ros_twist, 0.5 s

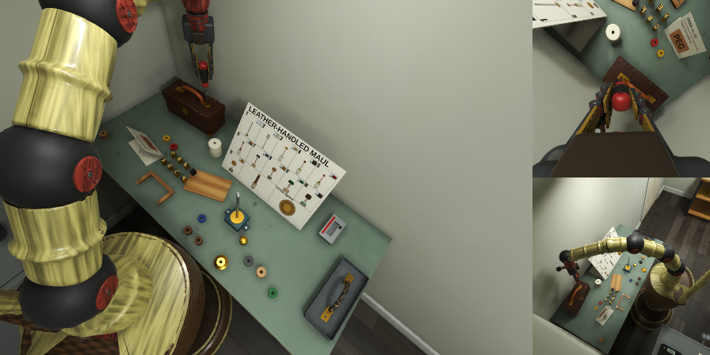R 768 33 295, -1 1 -100, -32 95 1, 31. Base. Camera 54 -276 886, 50 0 -87, 20 -97 12

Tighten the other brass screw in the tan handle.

twist: {linear: {x: 0.002, y: -0.004, z: 0.015}, angular: {x: 0.00, y: -0.01, z: 1.70}}
gripper: {position: 0.021}
cmd_vel: {linear: {x: 0.000, y: 0.000}, angular: {z: 0.000}}
